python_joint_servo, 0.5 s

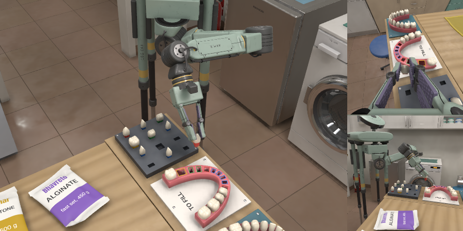R joints -72 105 69 124 111 90 -78, 748 115 107, 66 31 -69, 43 -90 -1, 20. Torso joints 603. Base. Camera 1604 106 933, -75 -5 -66, -8 100 1
arm.servo_j([-1.250, 1.840, 1.203, 2.156, 1.945, 1.570, -1.364])
arm.gripper.move(0.020)
torso.move(0.603)
base.move(0.000, 0.000, 0.000)

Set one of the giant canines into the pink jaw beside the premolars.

arm.servo_j([-1.310, 1.680, 1.196, 1.877, 1.845, 1.226, -0.661])
arm.gripper.move(0.000)
